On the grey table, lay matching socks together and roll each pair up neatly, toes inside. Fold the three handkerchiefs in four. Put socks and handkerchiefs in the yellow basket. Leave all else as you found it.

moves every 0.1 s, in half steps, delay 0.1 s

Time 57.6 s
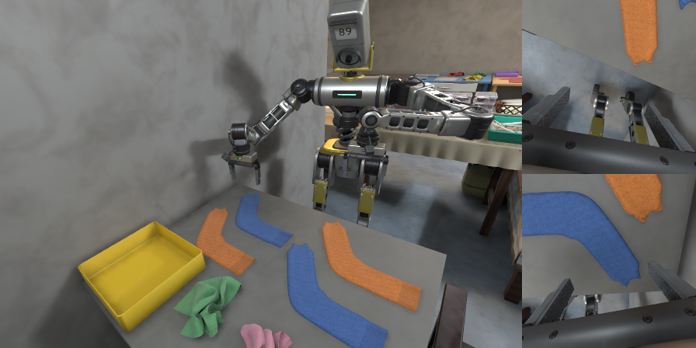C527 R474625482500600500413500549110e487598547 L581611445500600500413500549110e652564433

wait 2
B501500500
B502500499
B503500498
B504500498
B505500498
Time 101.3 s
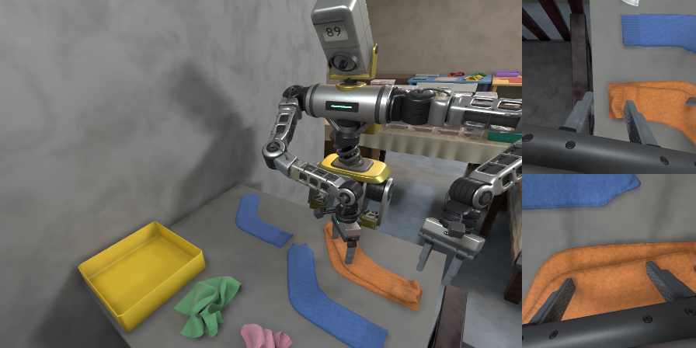C527 R554655406495600500490499600104e507586456 L593632356466591475441500581046e673555396

R500502500
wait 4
R500502500
hold
R496502500
R490502501
R486502501500502500500e488494503
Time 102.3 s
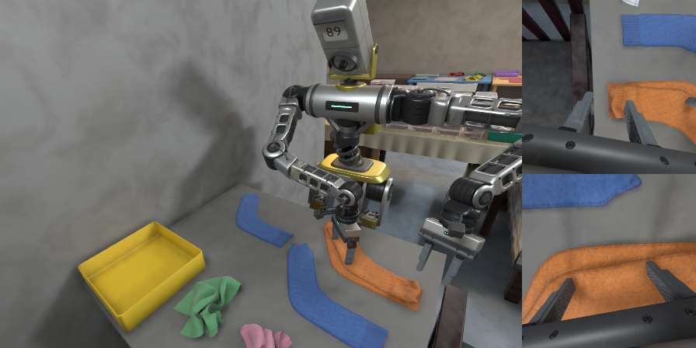C527 R554656406495600500490499600104e507587456 L593632356466591475441500581046e673555396

R484500500
R486500501
R490500499
R494502499
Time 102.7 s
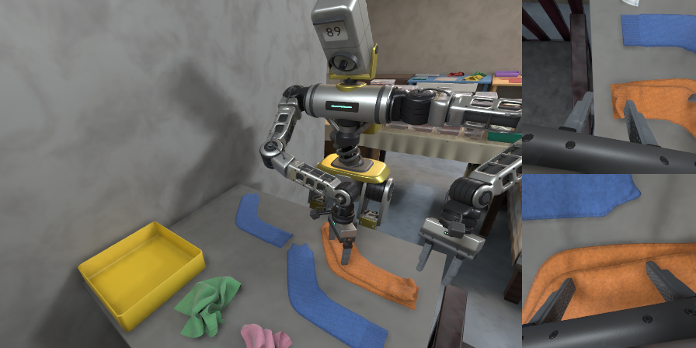C527 R551656406495600500491500600104e504586456 L593632356466591475441500581046e673555396

hold
hold
hold
R500492500
R500482502
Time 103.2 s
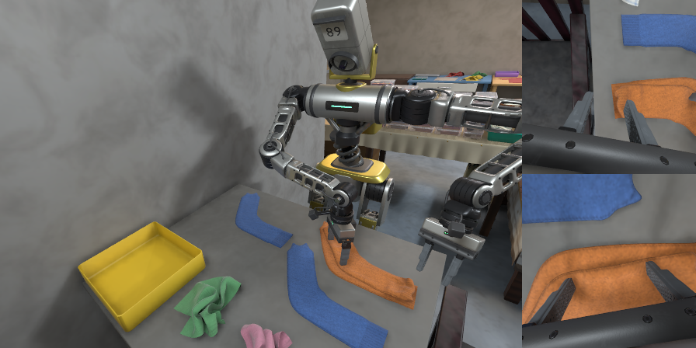C527 R550656406495600500491500600104e504586457 L593632356466591475441500581046e673555396

R499468510
R502462520
R504462537
R507470553
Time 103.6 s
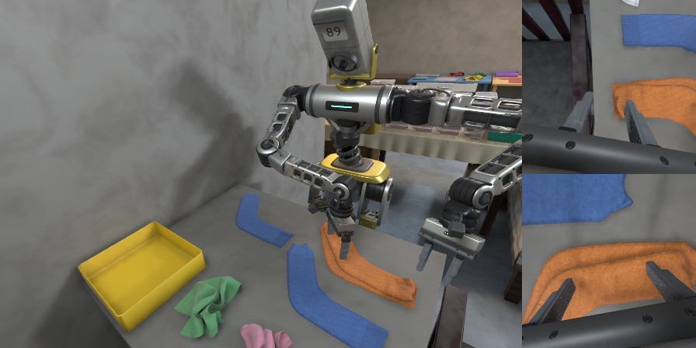C527 R550650408495600500491500600104e501584457 L593632356466591475441500581046e673555396

R508482559e470496515
R508492557500502500500
R511498555500506500500
R513500556500506500500
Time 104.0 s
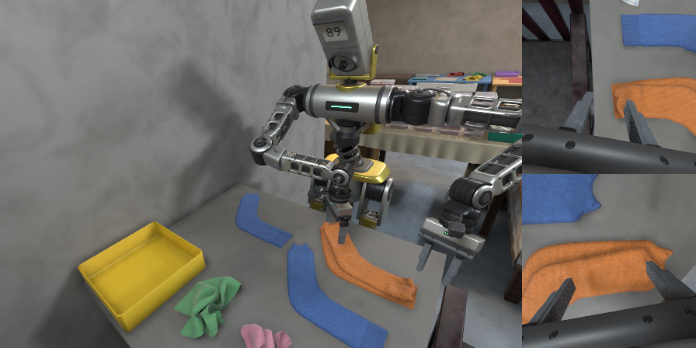C527 R552645420495600499491500600104e495583460 L593632356466591475441500581046e673555396

R514502558500506500500
R513504556500506500500
R510504543
R505502527502502500500
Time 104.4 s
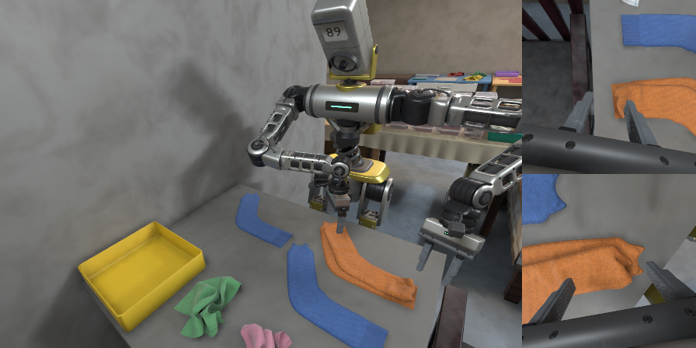C527 R554645430495600499496501600104e493586464 L593632356466591475441500581046e673555396

R503502512
hold
hold
hold
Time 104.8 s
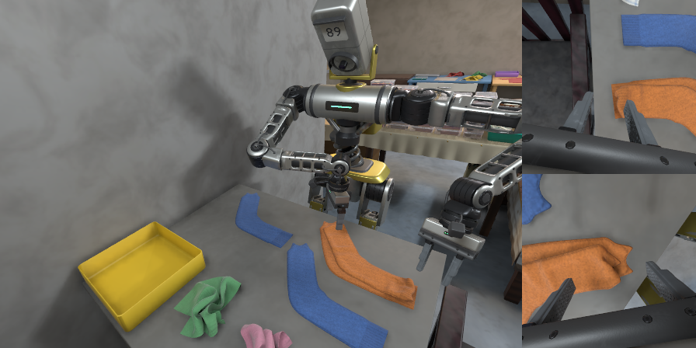C527 R555646436495600500497500600104e492588465 L593632356466591475441500581046e673555396

R500502498498498500496
R500506498498492498500
R500512496496486496496
R501518494495480493500e491496505
R501520494495476493496
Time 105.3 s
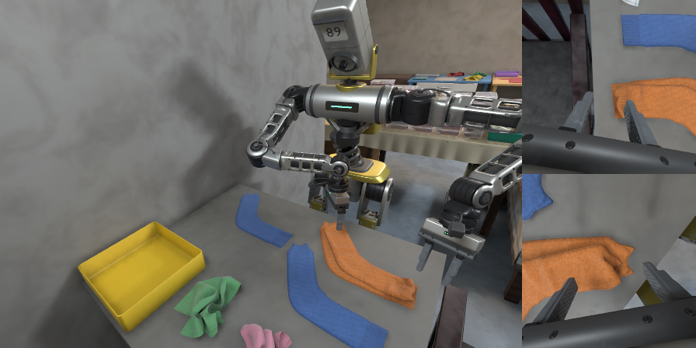C527 R556647435496600499493501600097e492588465 L593632356466591475441500581046e673555396

R501522494494478495500
R500524496496486496496
R500526496
R500520496500500500496
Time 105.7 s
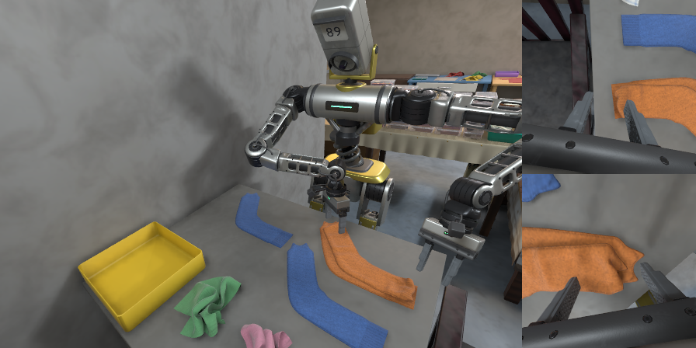C527 R556652434501600494477506597089e490588467 L593632356466591475441500581046e673555396

R500512498
R502504500500500500496
R500502500
R500500500500500500496
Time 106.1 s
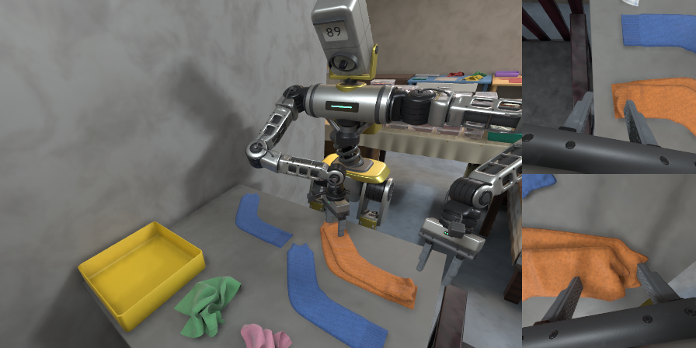C527 R556655433501600494477506597081e491589467 L593632356466591475441500581046e673555396

hold
R500500500500500500496
hold
R500500500500500500496
